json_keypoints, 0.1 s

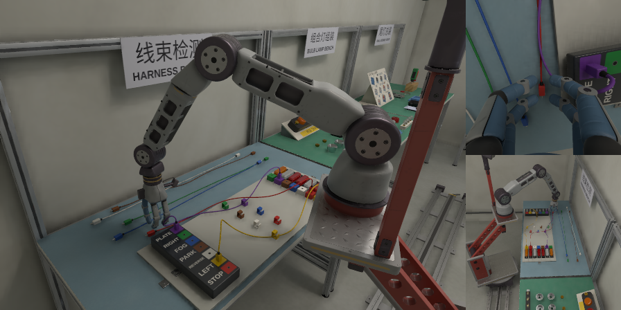R 778 103 853, -4 6 -100, -88 48 7, 18, tips 19 -17 147, 18 17 147, -18 17 147, -18 -17 147. Base. Camera 236 792 1527, 33 -84 -44, -93 -38 3
{"arm": {"points": [783.0, 96.5, 972.4, 794.5, 94.4, 851.5, 761.3, 112.5, 853.9], "thumb": [18.6, -16.8, 146.6], "index": [18.4, 17.1, 146.8], "middle": [-18.4, 17.0, 146.9], "ring": [-18.4, -16.9, 146.9]}, "base": [0.0, 0.0, 0.000]}

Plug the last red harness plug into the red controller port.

{"arm": {"points": [783.1, 96.7, 965.2, 795.1, 94.5, 844.3, 761.5, 112.9, 846.7], "thumb": [18.6, -16.6, 146.7], "index": [18.4, 17.8, 146.7], "middle": [-18.4, 17.5, 147.1], "ring": [-18.4, -16.6, 146.7]}}
